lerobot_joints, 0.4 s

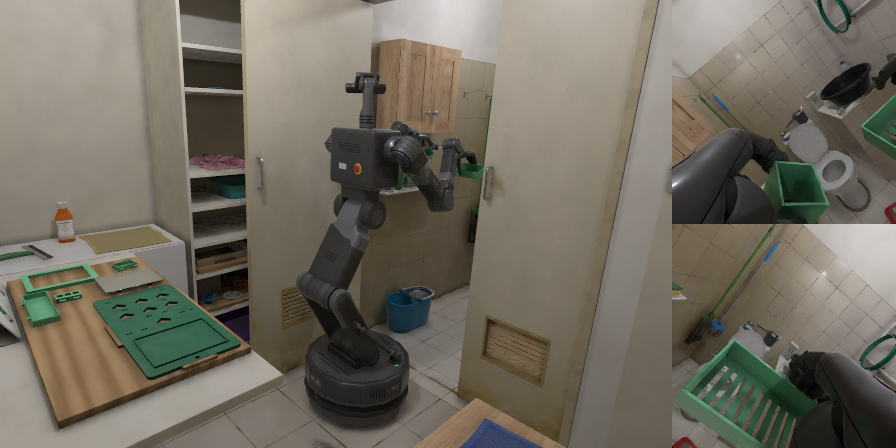R joints 43 3 -18 106 3 -82 13, 591 -98 1151, 46 6 -89, 88 14 46, 84, tips 16 5 125, 22 118 117, 3 89 125, -13 88 121, -28 89 109. L joints 48 3 -13 115 7 -96 10, 551 124 1212, 45 -6 -89, -88 14 -46, 42, tips 15 -17 124, 24 -73 125, 6 -75 125, -10 -43 56, -22 -41 51. Torso joints 390. Base. Camera -1280 -1400 1426, 60 75 -26, 79 -62 3
{"right_j1.pos": 42.5, "right_j2.pos": 3.1, "right_j3.pos": -18.1, "right_j4.pos": 106.2, "right_j5.pos": 3.2, "right_j6.pos": -82.4, "right_j7.pos": 13.4, "right_grip.pos": 87, "right_thumb_x.pos": 16.3, "right_thumb_y.pos": 5.4, "right_thumb_z.pos": 124.6, "right_index_x.pos": 22.2, "right_index_y.pos": 118.4, "right_index_z.pos": 117.3, "right_middle_x.pos": 3.3, "right_middle_y.pos": 89.4, "right_middle_z.pos": 125.3, "right_ring_x.pos": -12.7, "right_ring_y.pos": 88.4, "right_ring_z.pos": 121.4, "right_little_x.pos": -27.9, "right_little_y.pos": 89.4, "right_little_z.pos": 109.2, "left_j1.pos": 47.6, "left_j2.pos": 3.0, "left_j3.pos": -13.2, "left_j4.pos": 114.8, "left_j5.pos": 6.9, "left_j6.pos": -96.4, "left_j7.pos": 9.9, "left_grip.pos": 44, "left_thumb_x.pos": 15.4, "left_thumb_y.pos": -16.8, "left_thumb_z.pos": 124.4, "left_index_x.pos": 24.0, "left_index_y.pos": -73.5, "left_index_z.pos": 125.2, "left_middle_x.pos": 6.4, "left_middle_y.pos": -74.6, "left_middle_z.pos": 124.9, "left_ring_x.pos": -10.0, "left_ring_y.pos": -43.2, "left_ring_z.pos": 55.7, "left_little_x.pos": -21.7, "left_little_y.pos": -41.4, "left_little_z.pos": 50.9, "t1.pos": 389.7, "forward.pos": 0.0, "left.pos": 0.0, "turn_left.pos": 0.0}

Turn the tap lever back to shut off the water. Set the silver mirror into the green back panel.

{"right_j1.pos": 42.6, "right_j2.pos": 3.1, "right_j3.pos": -18.1, "right_j4.pos": 106.1, "right_j5.pos": 3.2, "right_j6.pos": -82.3, "right_j7.pos": 13.3, "right_grip.pos": 71, "right_thumb_x.pos": 13.4, "right_thumb_y.pos": 27.0, "right_thumb_z.pos": 123.2, "right_index_x.pos": 22.2, "right_index_y.pos": 118.4, "right_index_z.pos": 117.3, "right_middle_x.pos": 4.1, "right_middle_y.pos": 77.8, "right_middle_z.pos": 124.1, "right_ring_x.pos": -11.6, "right_ring_y.pos": 79.6, "right_ring_z.pos": 121.1, "right_little_x.pos": -27.9, "right_little_y.pos": 89.4, "right_little_z.pos": 109.2, "left_j1.pos": 47.7, "left_j2.pos": 3.0, "left_j3.pos": -13.2, "left_j4.pos": 114.6, "left_j5.pos": 6.9, "left_j6.pos": -96.3, "left_j7.pos": 9.9, "left_grip.pos": 28, "left_thumb_x.pos": 18.7, "left_thumb_y.pos": -54.9, "left_thumb_z.pos": 112.4, "left_index_x.pos": 22.4, "left_index_y.pos": -56.5, "left_index_z.pos": 121.2, "left_middle_x.pos": 5.6, "left_middle_y.pos": -56.7, "left_middle_z.pos": 118.9, "left_ring_x.pos": -10.0, "left_ring_y.pos": -43.2, "left_ring_z.pos": 55.7, "left_little_x.pos": -21.7, "left_little_y.pos": -41.4, "left_little_z.pos": 50.9, "t1.pos": 389.7, "forward.pos": -122.1, "left.pos": -12.3, "turn_left.pos": 1.7}
